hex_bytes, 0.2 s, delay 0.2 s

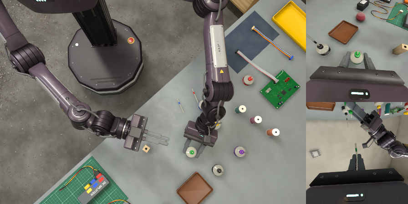R 40 788 -5, 96 0 -28, 28 0 96, 3. L 149 947 -47, -26 66 -71, -94 0 35, 40. Camera 994, 0 99 15, 100 0 0

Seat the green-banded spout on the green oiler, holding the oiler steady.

8037FD803800800800FFF8948B87926DC807904B90
